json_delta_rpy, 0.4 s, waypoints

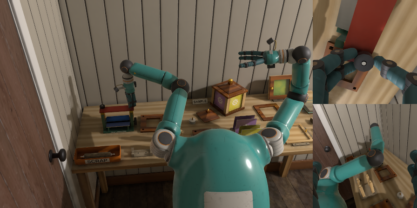R 311 -123 1294, 22 96 -19, 96 -25 -16, 126, tips 0 -75 146, 12 74 147, -12 74 147. L 508 406 942, 1 0 -100, 92 38 1, 23, tips 0 21 145, 12 -19 147, -12 -19 146. Base. Camera -822 247 1878, 81 1 -58, -1 -100 -3

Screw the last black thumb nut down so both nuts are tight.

{"right": {"position": {"x": -0.2, "y": -0.2, "z": 0.2}}, "left": {"position": {"x": -0.2, "y": -2.6, "z": 0.2}, "rotation": {"roll": 0.8, "pitch": 0.5, "yaw": -53.2}, "grip": 0.04, "thumb": {"thumb_x": 0.0, "thumb_y": -19.0, "thumb_z": -8.0}, "index": {"index_x": 0.0, "index_y": 14.0, "index_z": -5.0}, "middle": {"middle_x": 0.0, "middle_y": 14.0, "middle_z": -5.0}}}
